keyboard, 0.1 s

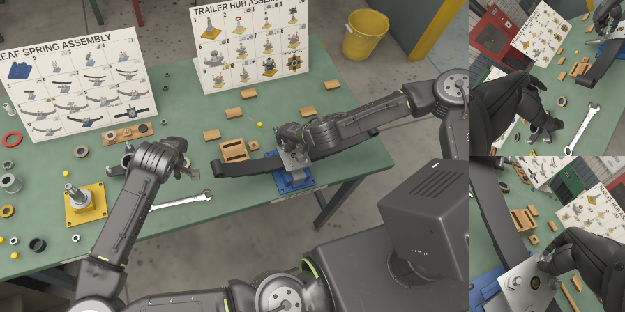R 178 875 518, 1 100 0, -67 0 74, 5, tips 12 27 104, 13 52 106, 6 37 62, -9 35 55, -18 33 50. L -111 755 396, 0 100 0, -14 0 -99, 45, tips 13 0 104, 13 -79 106, 6 -37 62, -8 -34 55, -18 -33 50. Base. Camera 988, 3 88 48, 100 -3 0

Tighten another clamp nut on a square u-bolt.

R> z6 thumb -1 -2 0 index 0 2 0 L> x1
